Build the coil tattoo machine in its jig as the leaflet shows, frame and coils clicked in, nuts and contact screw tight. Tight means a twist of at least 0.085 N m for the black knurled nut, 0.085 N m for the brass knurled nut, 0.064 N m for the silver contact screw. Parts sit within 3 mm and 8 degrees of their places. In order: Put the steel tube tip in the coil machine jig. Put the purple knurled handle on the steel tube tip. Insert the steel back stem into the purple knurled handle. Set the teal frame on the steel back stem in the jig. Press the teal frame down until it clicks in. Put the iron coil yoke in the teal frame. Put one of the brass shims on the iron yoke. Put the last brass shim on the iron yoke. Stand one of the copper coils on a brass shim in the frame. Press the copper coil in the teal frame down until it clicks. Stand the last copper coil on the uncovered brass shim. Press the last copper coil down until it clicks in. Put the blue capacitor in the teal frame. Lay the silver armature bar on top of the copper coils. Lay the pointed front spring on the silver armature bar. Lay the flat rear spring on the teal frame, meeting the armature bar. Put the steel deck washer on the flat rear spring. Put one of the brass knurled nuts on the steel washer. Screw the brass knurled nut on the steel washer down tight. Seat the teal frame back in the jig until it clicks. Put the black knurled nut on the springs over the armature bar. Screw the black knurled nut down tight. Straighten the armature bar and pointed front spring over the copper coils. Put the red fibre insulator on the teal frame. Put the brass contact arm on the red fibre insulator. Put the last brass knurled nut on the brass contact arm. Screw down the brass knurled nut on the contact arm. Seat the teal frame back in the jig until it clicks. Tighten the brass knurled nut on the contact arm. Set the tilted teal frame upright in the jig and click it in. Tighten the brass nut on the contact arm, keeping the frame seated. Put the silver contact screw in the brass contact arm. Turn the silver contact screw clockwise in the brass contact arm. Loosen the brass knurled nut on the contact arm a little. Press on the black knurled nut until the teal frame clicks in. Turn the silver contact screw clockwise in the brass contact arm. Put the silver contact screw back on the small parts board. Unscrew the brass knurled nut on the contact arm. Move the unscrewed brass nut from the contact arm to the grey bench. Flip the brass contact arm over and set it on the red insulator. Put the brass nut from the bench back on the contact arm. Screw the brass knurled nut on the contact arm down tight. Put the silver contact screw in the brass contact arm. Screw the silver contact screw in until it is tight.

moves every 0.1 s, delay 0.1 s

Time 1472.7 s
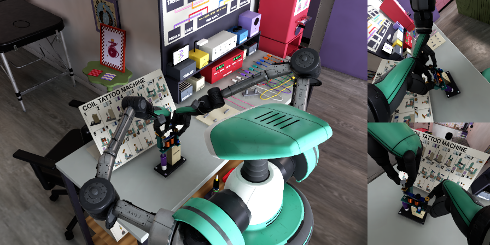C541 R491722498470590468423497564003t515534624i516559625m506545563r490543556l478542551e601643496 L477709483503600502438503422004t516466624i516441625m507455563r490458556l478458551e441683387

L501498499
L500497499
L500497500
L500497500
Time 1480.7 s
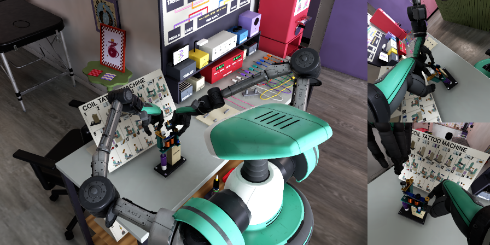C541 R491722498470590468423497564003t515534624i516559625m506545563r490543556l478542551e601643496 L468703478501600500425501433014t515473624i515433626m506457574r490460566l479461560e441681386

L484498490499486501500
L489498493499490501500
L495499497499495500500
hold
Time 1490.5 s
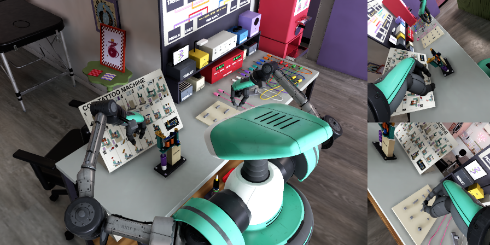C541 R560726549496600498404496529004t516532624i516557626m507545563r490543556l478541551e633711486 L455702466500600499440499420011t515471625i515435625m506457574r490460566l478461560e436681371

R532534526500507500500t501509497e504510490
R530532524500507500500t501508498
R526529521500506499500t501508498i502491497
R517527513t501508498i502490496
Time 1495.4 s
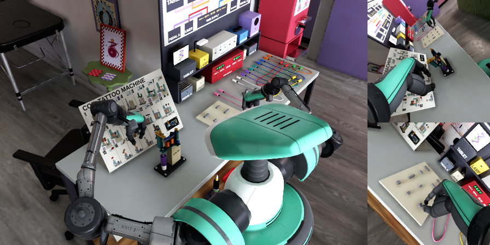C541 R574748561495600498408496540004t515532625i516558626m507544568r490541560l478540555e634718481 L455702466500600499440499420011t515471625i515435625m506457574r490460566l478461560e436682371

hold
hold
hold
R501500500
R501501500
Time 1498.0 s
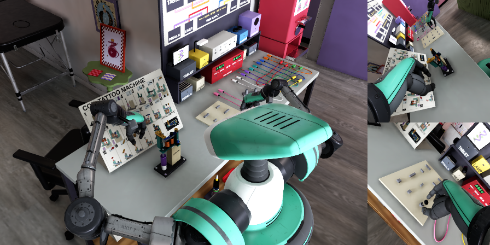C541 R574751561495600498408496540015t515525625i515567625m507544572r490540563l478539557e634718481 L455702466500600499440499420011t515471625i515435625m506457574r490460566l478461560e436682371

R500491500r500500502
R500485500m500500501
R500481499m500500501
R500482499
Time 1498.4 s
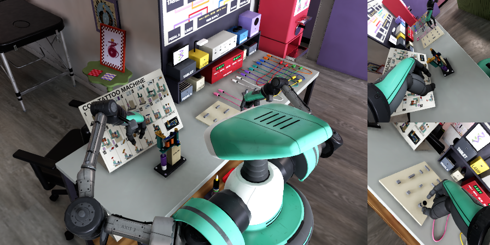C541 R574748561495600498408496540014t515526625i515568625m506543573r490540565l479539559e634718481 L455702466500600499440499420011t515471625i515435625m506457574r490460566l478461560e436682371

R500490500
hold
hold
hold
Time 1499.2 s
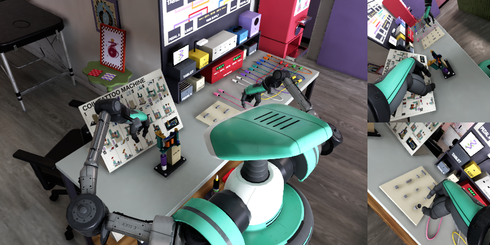C541 R574737561495600498408496540014t515526625i515568625m506543574r490540566l479539559e634715483 L459702470501600500440500420011t515471625i515435625m506457574r490460566l478461560e437682374

R480475485500491499500 L527504531502499499500
R473478480500488499500e499486509 L526504530e509498525
R469478476501486499500 L523503526502500499500e509497523
R467478475501485499500 L519502521e508498518
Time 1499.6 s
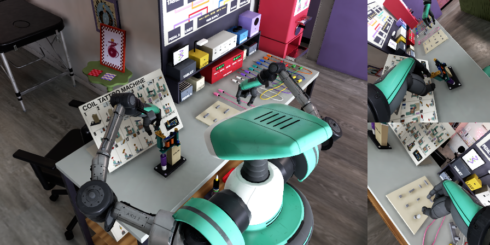C541 R565727554497600498404497528014t515526625i515568625m506543574r490540566l479539559e633711487 L469704482502600501441502419011t515471625i515435625m506457574r490460566l478461560e440682384

R467478475500485499500 L511501512e504500508
R467478475500485499500
R467479474500485499500
R466477474501485500500 L500499499
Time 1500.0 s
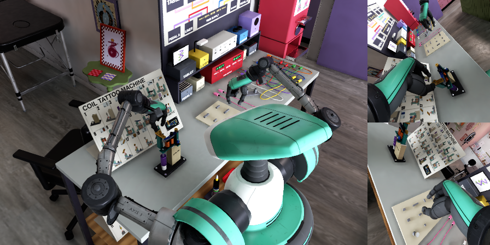C541 R552719545499600498400499507014t515526625i515568625m506543574r490540566l479539559e631704492 L473705487503600502441503419011t515471625i515435625m506457574r490460566l478461560e442681389

R467478475500486500500
R468479476500486500500
R472482479500488500500
R477485483500490500500
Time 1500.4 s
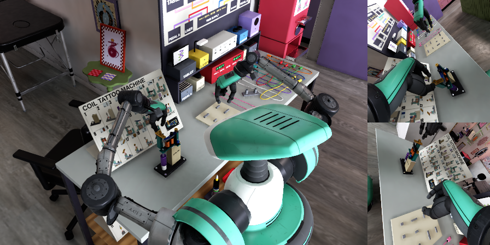C541 R539710535500600499401500487014t515526625i515568625m506543574r490540566l479539559e628691497 L474705487502600503441504419011t515471625i515435625m506457574r490460566l478461560e442681389

R487491491
R495496497500498500500
hold
R501500500
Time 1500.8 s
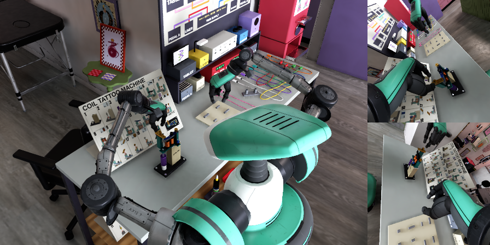C541 R534707531501600499402501480014t515526625i515568625m506543574r490540566l479539559e625683499 L473705487503600503441504419011t515471625i515435625m506457574r490460566l478461560e442681389

hold
L500503500
L500508501500500499500
L500512501
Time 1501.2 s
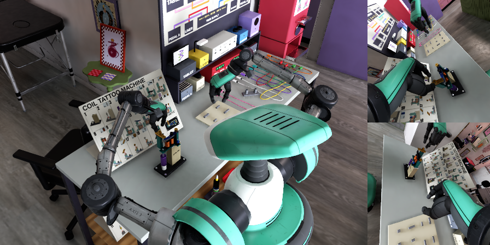C541 R534707531501600499402500480014t515526625i515568625m506543574r490540566l479539559e625683499 L474705487503600503441504419011t515471625i515435625m506457574r490460566l478461560e442681389

L500512501
L500511500
L500509500
L500507499
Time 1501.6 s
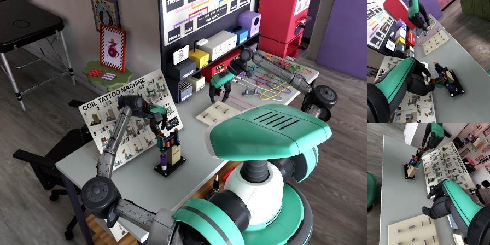C541 R534707531501600499402500480014t515526625i515568625m506543574r490540566l479539559e625683499 L474711487503600503441504419011t515471625i515435625m506457574r490460566l478461560e442684389

hold
hold
hold
Lt500496500i500503500
Lt500494500i501505500
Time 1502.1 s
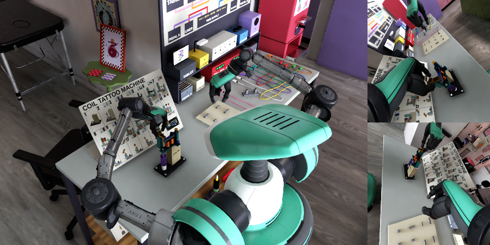C541 R534707531501600499402500480014t515526625i515568625m506543574r490540566l479539559e625683499 L474712487503600503441504419010t515471625i515435625m506457574r490460566l478461560e442685388

L500500500t500494500i501505500
Lt500495500i501506500
Lt499500500i500505500
Lt500498499i500502499
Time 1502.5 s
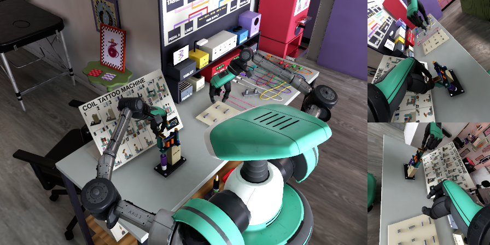C541 R534707531501600499402500480014t515526625i515568625m506543574r490540566l479539559e625683499 L474712487503600503441504419003t515466625i516440626m506457574r490460566l478461560e442685388

Lt500493498i500506498m500500498r500500498l501500498
Lt501491497i501507497m500500497r500500497l501500497
Lm500500497r500500497
Lt500491498m500500497r500500497l501500497
Lm500500497r500500497
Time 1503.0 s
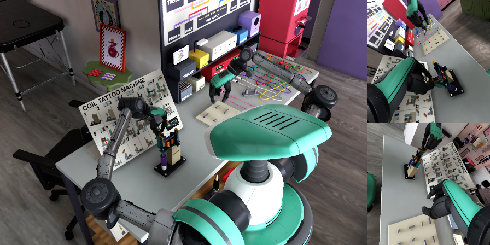C541 R534707531501600499402500480014t515526625i515568625m506543574r490540566l479539559e625683499 L474712487503600503441504419002t515466624i516442625m507456572r490460564l479461557e442685388

Lm500500497r500500497l500500498
Lm500500497r500500497l500500498
hold
Lm500500497r500499498l500499498
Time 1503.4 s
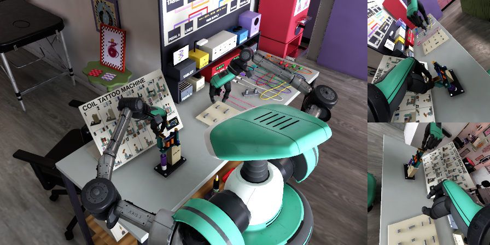C541 R534707531501600499402500480014t515526625i515568625m506543574r490540566l479539559e625683499 L474712487503600503441504419002t515465625i516441625m507456567r490460559l479461554e442685388

hold
hold
Lm500499498r499499499l500499499
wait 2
L500500500500497500500
L500500500500491500500
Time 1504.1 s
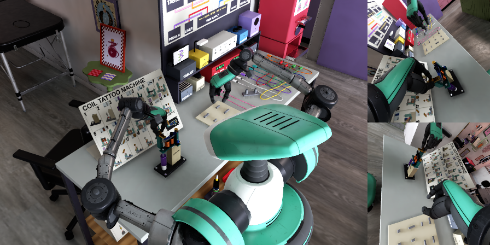C541 R534707531501600499402500480014t515526625i515568625m506543574r490540566l479539559e625683499 L474712487503600503441504419002t515465625i516441625m507455564r490459558l478459552e442685388

L500499500500486500500
L500499500499485499500
L500500500499485499500
L500500500500485500500
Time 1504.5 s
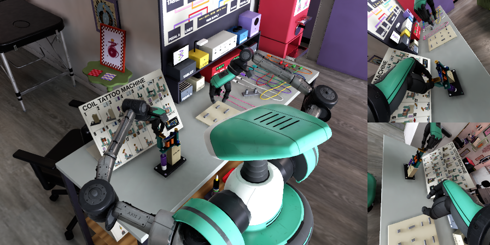C541 R534707531501600499402500480014t515526625i515568625m506543574r490540566l479539559e625683499 L474712487504600502456504410002t514465625i516441625m507455564r490459558l478459552e441683386

L500499500500484500500
L500500500500485500500
L500500500499485499500t503492497r500499499
L500499500499485499500
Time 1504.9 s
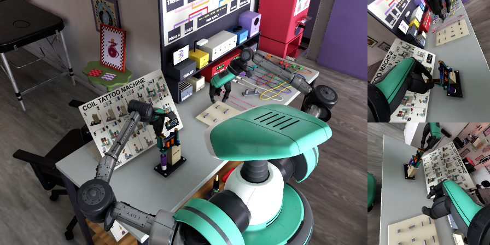C541 R534707531501600499402500480014t515526625i515568625m506543574r490540566l479539559e625683499 L474712487503600503476504403002t514465625i516441625m507455564r490459558l478459552e440681384

L500500500500484500500
L500499500500485500500
L500499500500485500500
L500500500499485499500
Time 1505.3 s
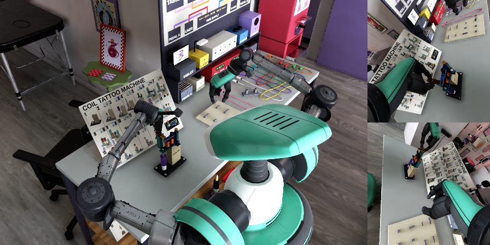C541 R534707531501600499402500480014t515526625i515568625m506543574r490540566l479539559e625683499 L473712487503600503501503400003t515466624i516441625m507455564r490458557l478459552e440678384

L500500500499485500500
L500499500499488500500
hold
L500500500500498500500
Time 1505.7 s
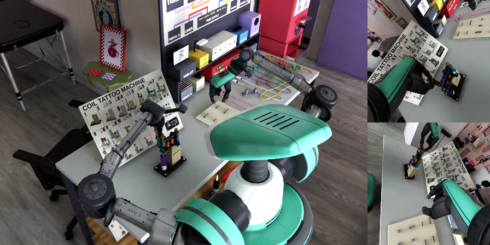C541 R534707531501600499402500480014t515526625i515568625m506543574r490540566l479539559e625683499 L473712487503600502516502401003t515466624i516441625m507455564r490458557l478459552e441677385

hold
hold
Lt501494499i501505499e500520505
Lt500498500i500502500e501540509
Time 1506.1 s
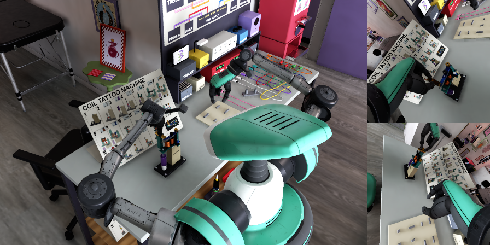C541 R534707531501600499402500480014t515526625i515568625m506543574r490540566l479539559e625683499 L473712487503600503517502401003t515466624i516441625m507455564r490458557l478459552e441676385

Lt500501500i500499500e502536509
L500500500
Lt501502499i500498499
Lt500501500
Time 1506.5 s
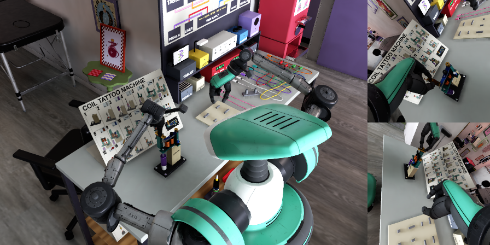C541 R534707531501600499402500480014t515526625i515568625m506543574r490540566l479539559e625683499 L473712487503600503517502401005t515467624i516440625m507455564r490458557l478459552e441688387

hold
Lm500500502r500500501l500500501
Li500499501m500502504r500500503
Lm500501503r500501503l501502505
Lm500502505r500503504l501501505
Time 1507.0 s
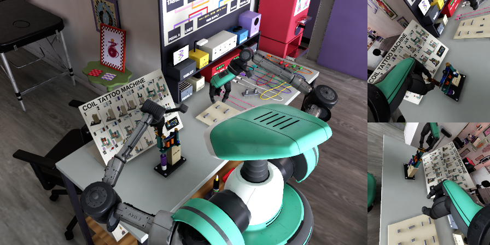C541 R534707531501600499402500480014t515526625i515568625m506543574r490540566l479539559e625683499 L474712487503600503517502401006t515468625i516438626m507457567r490458559l478460554e441688388

Lm500502504r500503504l500500503
Lm500501504l500500503
L500500500500502500500t500501500i499499500r500500502
L500500500500507500500m499499502
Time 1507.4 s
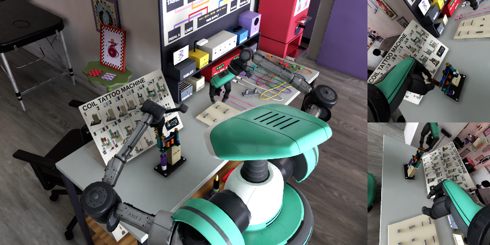C541 R534707531501600499402500480014t515526625i515568625m506543574r490540566l479539559e625683499 L474712487503600503517502401006t515468625i516438626m507458571r490461563l478460558e441688388

L500499499501511500500r500499501
L499499499501514500500m500499502r500499501
L500500500501516500500r500499501
L500500500501517501500m500499501r500499501
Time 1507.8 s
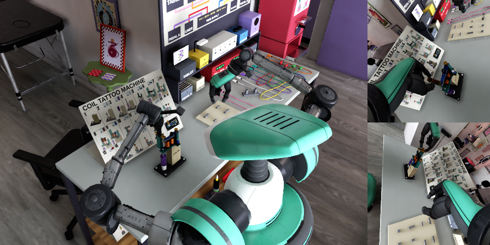C541 R534707531501600499402500480014t515526625i515568625m506543574r490540566l479539559e625683499 L474712487503600503498503400007t515469625i515437626m507457574r490460565l478461559e441690386

L500500500500517501500
L500499500500517500500r500500501
L500499500500517500500
L500499500501517500500
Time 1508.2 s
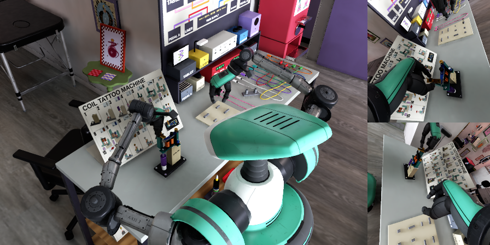C541 R534707531501600499402500480014t515526625i515568625m506543574r490540566l479539559e625683499 L474711487503600502474503403008t515469625i515437626m506457574r490460566l478461559e442691387

L500500499501517500500
L500500499501517500500
L500500500501517500500
L500500500500517501500e504499507
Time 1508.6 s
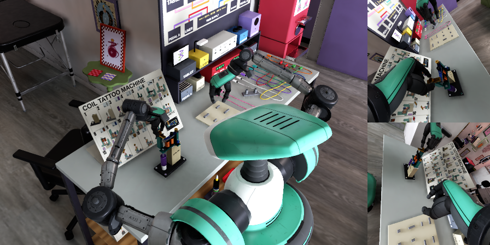C541 R534707531501600499402500480014t515526625i515568625m506543574r490540566l479539559e625683499 L474711487504600503455504411008t515469625i515437626m506457574r490460566l478461559e442693388

L500500500500517501500
L500499500500517501500
L501500500501517500500
L500500500501516500500
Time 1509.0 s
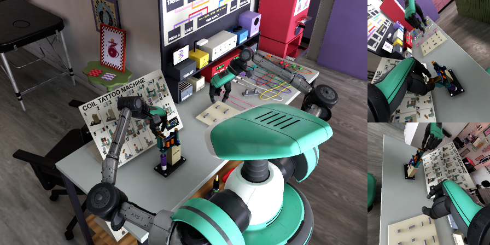C541 R534707531501600499402500480014t515526625i515568625m506543574r490540566l479539559e625682499 L474711487503600502435504424008t515469625i515437626m506457574r490460566l478461559e444693392

L500500500500515500500
L500500499500514500500
L501499500500511500500
hold
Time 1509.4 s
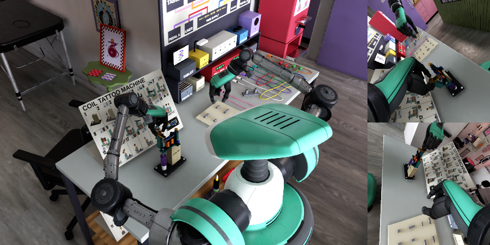C541 R534707531501600499402500480014t515526625i515568625m506543574r490540566l479539559e625683499 L474711487504600502420505440008t515469625i515437626m506457574r490460566l478461559e446693396

hold
L499500499
hold
Lt500497500i501504500
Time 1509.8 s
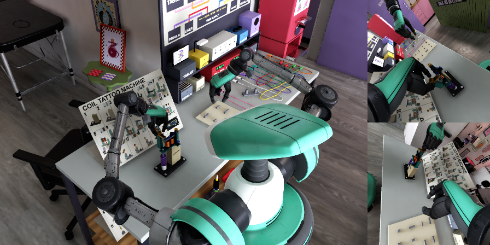C541 R534707531501600499402500480014t515526625i515568625m506543574r490540566l479539559e625683499 L474711487504600502419505442008t515469625i515437626m506457574r490460566l478461559e447693397

Lt500495500i501506500
Lt500495500i501506500
Lt500495500i500505500
Lt500496498i500505498
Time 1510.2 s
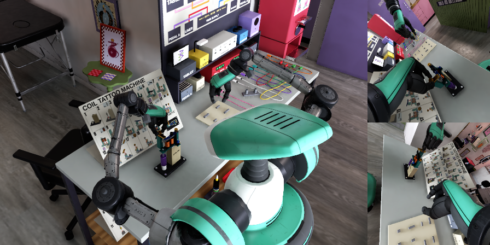C541 R534707531501600499402500480014t515526625i515568625m506543574r490540566l479539559e625683499 L474711487504600502419505442003t515466625i516440626m506456574r490460566l478461559e447693397

Lt500492497i501509496m500500497r500500497l501500498
Lt501493497
Lt501491498i502510497m500500497r500500497l501500497
Lm500500497r500500497
Lm500500497r500500497l500500498
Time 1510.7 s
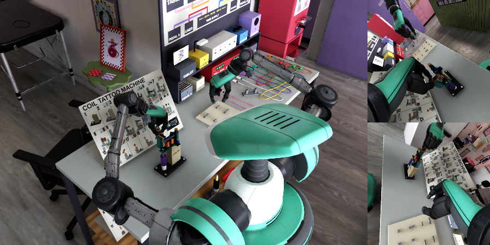C541 R534707531501600499402500480014t515526625i515568625m506543574r490540566l479539559e625683499 L474712487504600502419504442002t515466624i516442625m506456571r490460563l479461557e447693397

Lm500500497r500500497l500500498
hold
Lm500500497r500499498l500499498
hold
hold
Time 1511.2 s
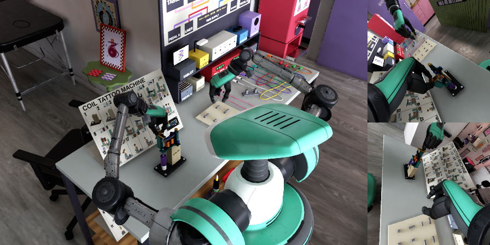C541 R534707531501600499402500480014t515526625i515568625m506543574r490540566l479539559e625683499 L474712487504600502419504442002t515465625i516441626m506456567r490460559l479460553e447693397

Lm500499498r500499499l500499499
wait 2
L500499500500497500500r499499499
L500499500500491500500
L500500499500486500500
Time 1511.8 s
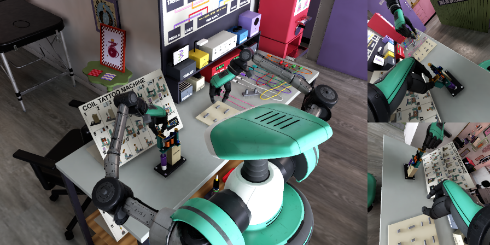C541 R534707531501600499402500480014t515526625i515568625m506543574r490540566l479539559e625683499 L474711487504600502421504439002t515465625i516442626m506455564r490458558l478459552e447693397

L500500499499483500500
L500499500499483500500
L500499500499483500500
L500499500500483499500
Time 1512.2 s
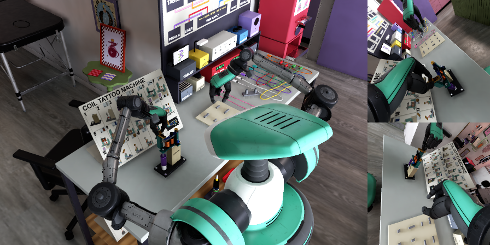C541 R534707531501600499402500480014t515526625i515568625m506543574r490540566l479539559e625683499 L474711487503600502436504423002t514465625i516442626m506455564r490458557l478459552e445694393

L500500500500484499500
L500500499500484499500
L500499499499484500500
L500499500499483500500
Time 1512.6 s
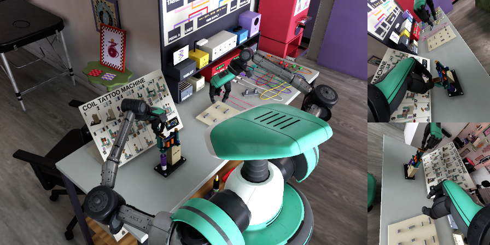C541 R534707531501600499402500480014t515526625i515568625m506543574r490540566l479539559e625683499 L474712487504600502456504410002t514465625i516442626m506455564r490458557l478459552e443693389

L500500500499483500500
L500500500500483500500
L500499500500484500500
L500499500500484500500
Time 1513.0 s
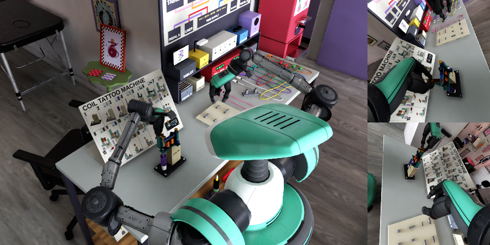C541 R534707531501600499402500480014t515526625i515568625m506543574r490540566l479539559e625683499 L474712487504600502478503402002t514466625i516442626m506455564r490458557l478459552e442692387

L500500500499484499500
L500500500499483499500t503491497i500508497
L500500500499483500500
L500499500500487500500
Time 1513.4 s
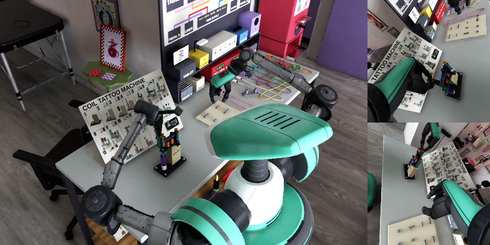C541 R534707531501600499402500480014t515526625i515568625m506543574r490540566l479539559e625683499 L474712487504600502501502400002t515466625i516442626m506455564r490458557l478459552e442691387

hold
L500499499500498500500
hold
hold
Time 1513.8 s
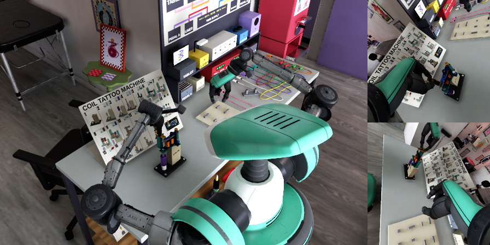C541 R534707531501600499402500480014t515526625i515568625m506543574r490540566l479539559e625683499 L473711487504600502510502401002t515466624i516442626m506455564r490458557l478459552e442690387

L500500500500498500500
L500500500499485500500
L500500500498470499500
L501499500498462499500
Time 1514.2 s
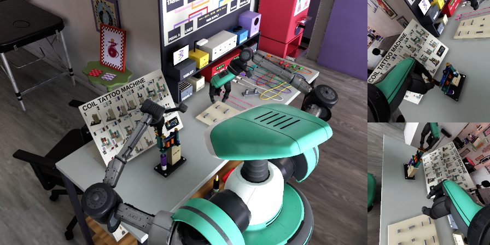C541 R534707531501600499402500480014t515526625i515568625m506543574r490540566l479539559e625683499 L473712487504600502523501403002t515466624i516442625m506455564r490458557l478459552e442689388

L501499500498460499500
L501500500499460499500
L500500500498460499500
L500500500498461500500
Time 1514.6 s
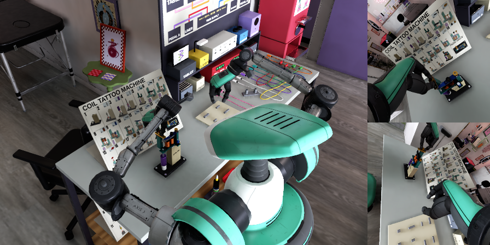C541 R534707531501600499402500480014t515526625i515568625m506543574r490540566l479539559e625683499 L473712487504600503571499429002t515466624i516442625m506455564r490458557l478459552e446686396

L502500500498462500500
L502500500498463499500
L501500500498465499500
L501500499498469499500
